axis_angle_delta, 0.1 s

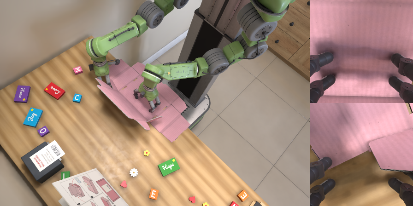R 516 -199 25, -4 2 -100, 46 89 0, 81, tips 18 -48 146, 18 49 147, -18 48 146, -18 -48 146. L 437 33 17, 1 0 -100, -1 100 0, 79, tips 19 49 146, 18 -47 146, -18 -47 146, -18 50 146. Base. Camera 909 369 1140, -39 -24 -89, -71 70 13

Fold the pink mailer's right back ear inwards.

right position: -3.8 1.6 -0.2; rotation: 0.05 0.10 0.99 9.6; gripper: 8.0; thumb: 0.0 0.0 0.0; index: 0.0 -0.1 0.0; middle: 0.0 0.0 0.0; ring: 0.0 0.0 0.0
left position: -0.3 0.2 -2.2; rotation: 0.39 0.91 0.13 0.8; gripper: 8.1; thumb: 0.0 -0.1 0.0; index: 0.0 -0.3 0.2; middle: 0.0 -0.3 0.1; ring: 0.0 -0.4 0.2
base: 0.0 0.0 0.0
